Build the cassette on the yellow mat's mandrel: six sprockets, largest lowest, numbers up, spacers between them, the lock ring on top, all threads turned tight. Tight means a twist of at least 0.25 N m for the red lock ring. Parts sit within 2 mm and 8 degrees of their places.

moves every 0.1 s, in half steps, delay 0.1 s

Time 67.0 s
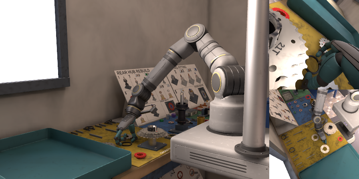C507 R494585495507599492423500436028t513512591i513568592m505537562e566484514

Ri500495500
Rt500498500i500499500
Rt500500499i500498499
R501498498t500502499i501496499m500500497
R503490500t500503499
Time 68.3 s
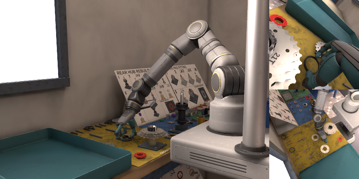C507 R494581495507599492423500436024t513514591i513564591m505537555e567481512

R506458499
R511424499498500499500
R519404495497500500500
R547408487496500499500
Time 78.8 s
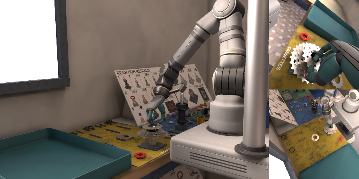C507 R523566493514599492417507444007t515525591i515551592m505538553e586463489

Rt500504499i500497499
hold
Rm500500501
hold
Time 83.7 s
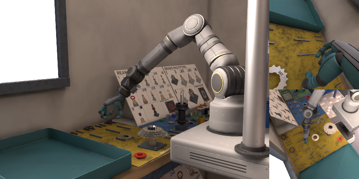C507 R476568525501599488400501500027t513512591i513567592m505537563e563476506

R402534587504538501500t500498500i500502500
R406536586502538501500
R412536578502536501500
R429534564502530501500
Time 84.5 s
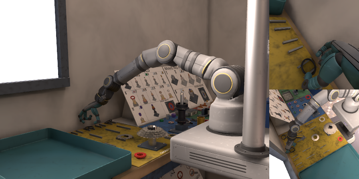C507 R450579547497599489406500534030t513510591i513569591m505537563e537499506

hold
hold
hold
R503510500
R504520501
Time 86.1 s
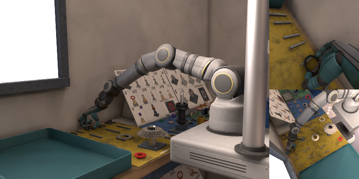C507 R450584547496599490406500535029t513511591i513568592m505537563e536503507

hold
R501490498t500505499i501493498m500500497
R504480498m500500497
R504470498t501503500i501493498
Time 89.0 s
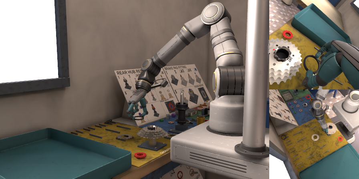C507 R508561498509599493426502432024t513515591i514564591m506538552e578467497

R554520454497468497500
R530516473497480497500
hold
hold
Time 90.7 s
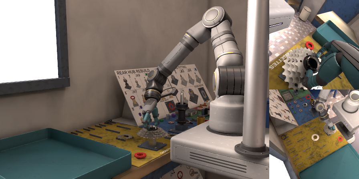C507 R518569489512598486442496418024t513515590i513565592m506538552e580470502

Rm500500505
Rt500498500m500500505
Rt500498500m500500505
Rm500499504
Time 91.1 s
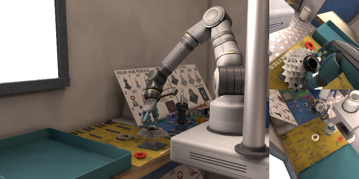C507 R518568489512598486442496418029t512512591i513568592m506538557e580470502

hold
Rt500499500
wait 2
R503482500
R499466504t501502500i500497500m500500502
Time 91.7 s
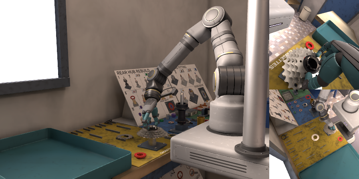C507 R518568489512598486442496418030t512510591i513568592m506537561e580470502

R481458526503498500500i500498500m500500501
R459464549504494501500t500505499i500495499m500500499
R439476574504488501500t500505500i500496500m500500501
R427492588504486501500t501504500i501495500m500500501
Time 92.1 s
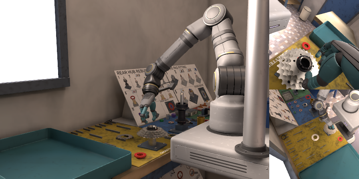C507 R515563493512599488443497418026t513513591i513565591m506537562e580469500

R428520591506486502500i501495500
R433550585509486502500t501502500i501495500
R443574572509486502500
R453586560507486501500t500502500i500498500
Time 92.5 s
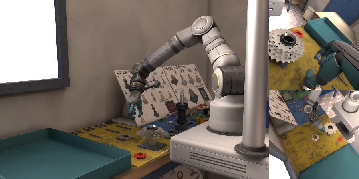C507 R503564508512599491450498413019t514517591i514559591m506537562e570479511

R465576546506490502500t500504500
R473556532506492502500t500502500
R485530519t500501499i500497499m500500499
R494514508t500501500i500500501m499500500
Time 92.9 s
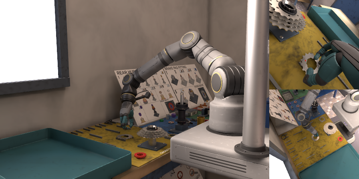C507 R495577517512599495457501410014t514520591i514557591m506537562e561492517

Rt500501500i500499500
Ri500501500
R503498500500500500500i500501500
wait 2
R501510498
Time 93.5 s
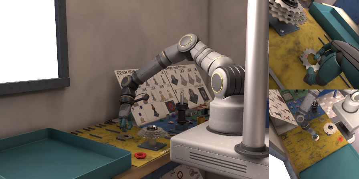C507 R495579518512599496457502410013t514521590i514557592m505537562e560493518

R501522498
R501528498
R502524501
R502514501
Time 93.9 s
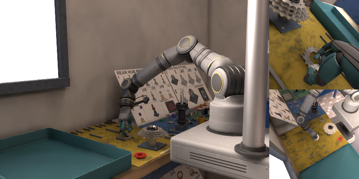C507 R495583518512599496458502409013t514521590i514557592m505537562e559495518

hold
hold
R501500498t501503500i500497500m501500500
Rt501505500i501495500
Ri500495500
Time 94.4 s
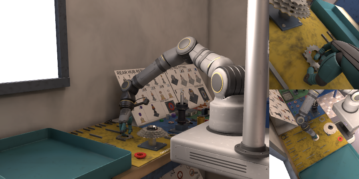C507 R494584518512599496457502410013t514522590i514557592m505537562e559496519

Ri500495500
Rt500502500i500495500
Ri501495500
Rt499498499i500499499
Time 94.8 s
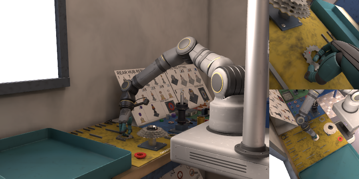C507 R494584518512599496457502410005t515526591i515551592m506537562e559496519

Rt500501499i501497498m500500499
Rt500502498m500500497
R503498500t501504499i501496499
R503494500t501505498m500500497
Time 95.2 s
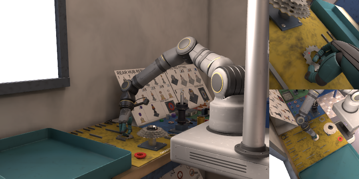C507 R494584518512599496457502410005t514526590i516549591m506537561e559496519

R503492500t501506498i501495498m500500497
R501490498t501507497i501494497
R501486498m500500497
R501482498
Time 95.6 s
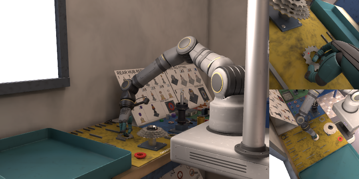C507 R495583518512599496457502410005t515526590i516549592m506537557e559496518

R501478498
R500478500t500506498m500500498
hold
R503492500
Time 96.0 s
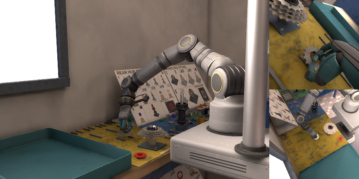C507 R494580518512599497457502410005t515526590i516549592m506537555e560494518

Rm500501499
hold
R501498498
hold
hold
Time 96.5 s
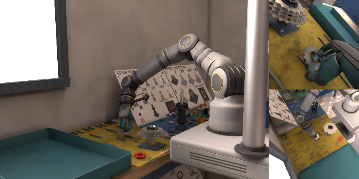C507 R495579518512599496457502410005t515526590i516549592m506538553e560493518

R508482494500506500500
R516464487498512499500
R526436478498522499500
R537420468498530496500
R550416455498536496500
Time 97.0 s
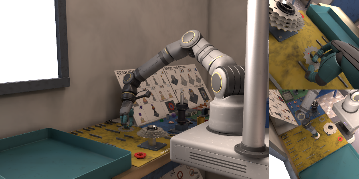C507 R496574517512599495452502412005t515526590i516549592m506538553e563488516

R563428443497540495500
R576454430497540495500
R586480421497540495500
R587498419497538495500
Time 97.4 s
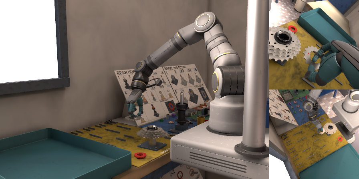C507 R506561508513599492434502425005t515526590i516549592m506538553e575473505

R584508424498536493500
R567518441498528493500
R547522459497520495500
R526518478497512497500t502505498
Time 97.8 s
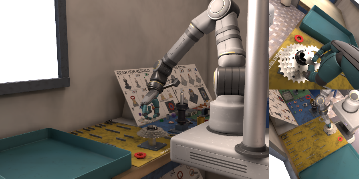C507 R520562495514598488419504441005t515526590i516549592m506538553e582462488

hold
hold
hold
hold
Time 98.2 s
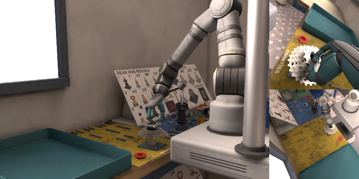C507 R523564492514598486416505445005t516526590i516549592m506538553e582461486

R501504498504494501500i500495498
R501508498510488503500
R501510498
R501508498506494502500
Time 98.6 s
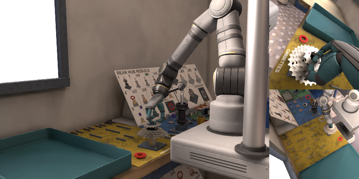C507 R523565492514598489418505443005t516526590i515549592m506538553e582461487

R503506500
hold
hold
R503500500
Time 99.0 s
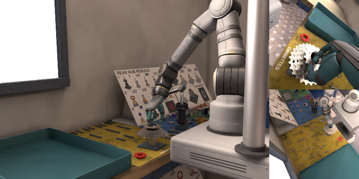C507 R523566492514599492419506441005t516526591i515548592m506538553e582462487

hold
Ri501496498
hold
Rt500505497
R501498498501496498500
R500496497505488494500
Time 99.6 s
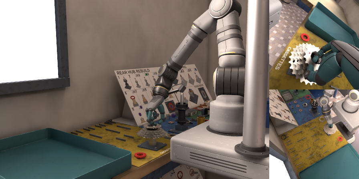C507 R523566492514599492419506441005t516526591i516548592m506538553e582462487

R500496497506486492500
R500498497505488494500
R501500498
R503502500
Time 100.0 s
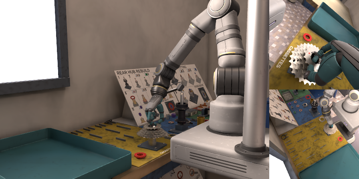C507 R523566492518598495424511436005t516526590i516549592m506538553e581462487

R503502500
hold
hold
Rt500503499i500498499
Rt500500501i500499500
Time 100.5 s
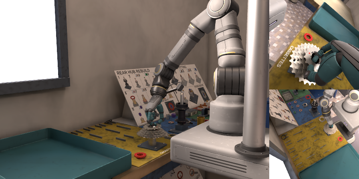C507 R523566492518598496424511435005t516526590i516549592m506538553e580462487

Rt500499500i500501500
Rt500498500i500502500
Rt500497500i500503500
Rt500497500i500504501
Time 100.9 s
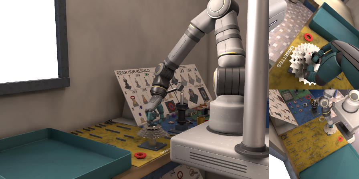C507 R523566492518598496424511435006t516525591i516549591m506538553e580462487

Rt499495500i499510501m500499503
Rt498498500i498510501m500499506
Ri498510500m500499506
Ri499502500m500500505
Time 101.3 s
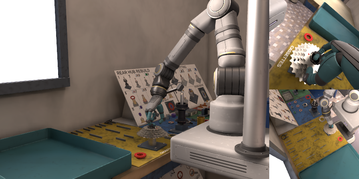C507 R523567492518598496424511435015t515520591i515558592m506537556e580462487

Ri500498500m500500504
hold
hold
hold
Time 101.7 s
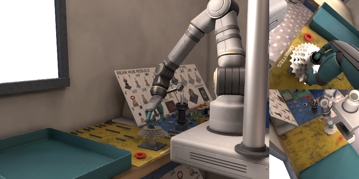C507 R523567492518598496424511435015t514521591i514559592m506536562e580462487

R499482502500502500500
R495468506501506498500t500499500i500501500
R483466520504520501500
R471476535507532501500t500498500i500502500
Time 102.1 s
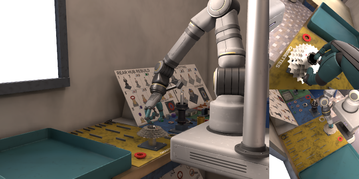C507 R522563493518598496423512437015t514520591i514559592m506536562e580461485

R459488547509542502500
R455494551509544502500t500498500i500502500
R455498551510546503500
R455498551509546505500t500498500
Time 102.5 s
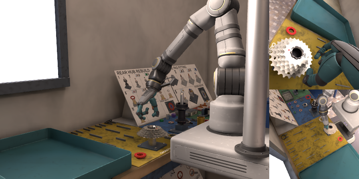C507 R515561501517599497410514458018t514518591i514561592m506536562e579460483

R455500551509546505500i500501500
R457502552509546505500t500498500i500501500
R460506555510548503500
R463508558510548503500i499501500
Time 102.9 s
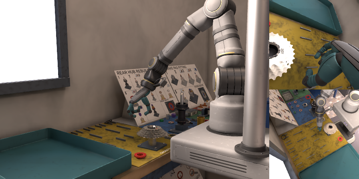C507 R507562510514599497402513484020t514516591i514562592m506536562e577461486

R466510557507546504500
R467512559507546504500t500499500i500502500
R469512560507546504500t499499500
R469512560509548505500t499498500
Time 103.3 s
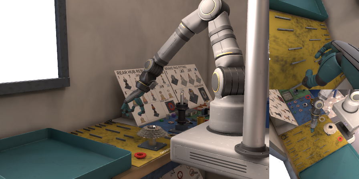C507 R501564520512599498402512513022t514516591i514563592m506536562e573463489

R469512560509548505500
R467514559509546505500i500501500
R467514559507546504500
R469514560507546504500t500499500
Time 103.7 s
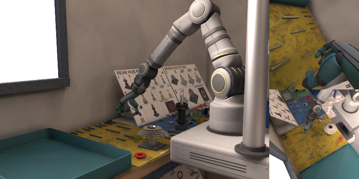C507 R495566530509600499409509540024t513514591i514565592m506536562e565465489

R469514560506548505500
R469514560506548505500t500499500i499501500
R469514560507548504500t500499500
R470512561507546504500t500498500i500502500
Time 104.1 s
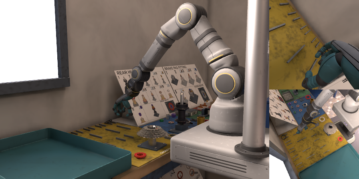C507 R489569541506600499423505564025t513513591i513565592m506536562e553468487

R470512561507546504500t500499500
R470512561506548505500t500499500
R469514560505548504500
R469514560505548504500t500499500i500501500
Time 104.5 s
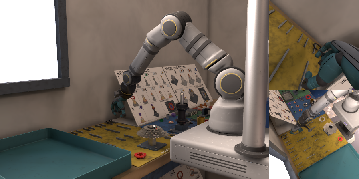C507 R483571551504600501444502583027t513512591i513567592m506536562e539476482

R469514560505546504500
R470514558505546507500t499498500i499501500
R470514558505548507500
R470516558503548505500i500501500
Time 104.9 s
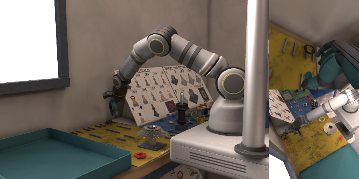C507 R477574562502600502469499595029t513511591i513568592m506536562e527488479

R468518557503548505500
R471522557503546505500
R474522551503542505500
R480522543502536504500
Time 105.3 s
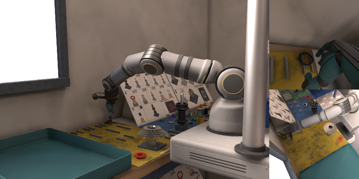C507 R472577572500600503497497600030t512510591i513569592m506536562e521505483

R487516525502524504500
R495508512
hold
hold
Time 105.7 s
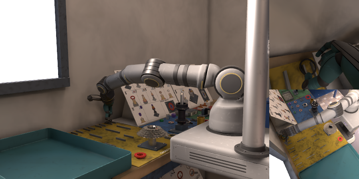C507 R469580576499600504510496599030t512510591i513569592m506536562e522517491

hold
R500510500
R498520499
R500526500
R503522500
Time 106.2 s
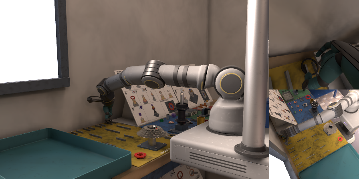C507 R469582576498600504511496599030t512510591i513569592m506536562e522518491

R506516499
hold
hold
Rt501502500i500499500
